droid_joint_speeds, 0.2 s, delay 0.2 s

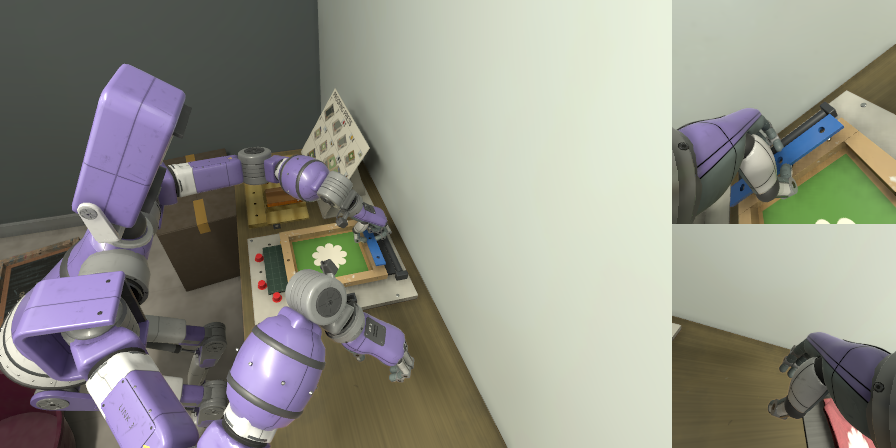R joints 120 64 -58 109 62 -100 59, 551 -327 192, 0 0 -100, 91 -41 0, 46, tips 15 17 125, 21 77 126, 4 77 126, -13 77 122. L joints 115 24 -73 82 49 -80 52, 666 58 66, -1 2 -100, -100 5 1, 12, tips 18 -27 107, 17 -64 109, 6 -45 63, -10 -43 56. Torso joints 289. Base. Camera 412 -584 822, 16 69 -71, 97 -23 0

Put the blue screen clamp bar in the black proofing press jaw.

[0.00, 0.00, 0.00, 0.00, 0.00, 0.00, 0.00, 0.52, 0.000, 0.000, 0.000, 0.000, 0.000, 0.000, 0.000, 0.000, 0.000, 0.000, 0.000, 0.000, -0.02, 0.00, -0.01, 0.00, -0.02, 0.02, 0.00, 1.00, 0.000, 0.000, 0.000, 0.000, 0.000, 0.000, 0.000, 0.000, 0.000, 0.000, 0.000, 0.000, 0.000, 0.000, 0.000, 0.00]
